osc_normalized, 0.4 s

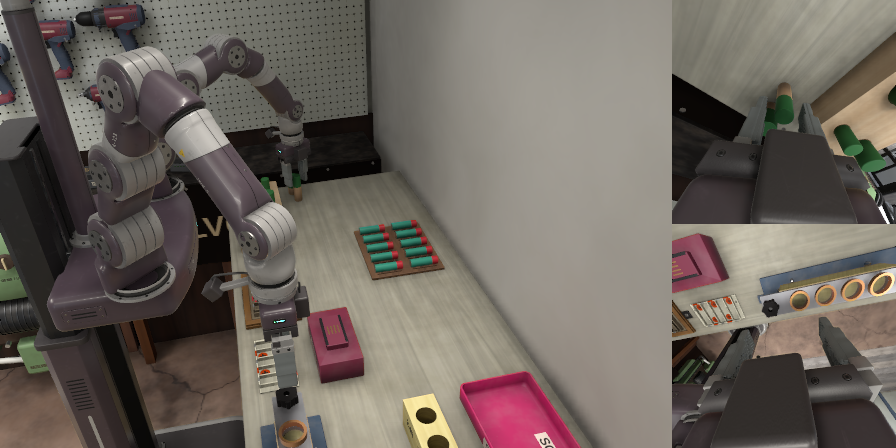R 305 -450 224, 0 0 -100, 0 -100 0, 94. L 422 456 72, -1 0 -100, -86 -52 0, 47. Base. Camera 302 -1106 843, 13 85 -52, 98 -18 -6

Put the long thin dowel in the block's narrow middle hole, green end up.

[0.000, 0.000, 0.000, 0.000, 0.000, 0.000, -1.00, 0.003, 0.001, -0.005, -0.004, -0.004, -0.014, 0.85, 0.000, 0.000, 0.000]
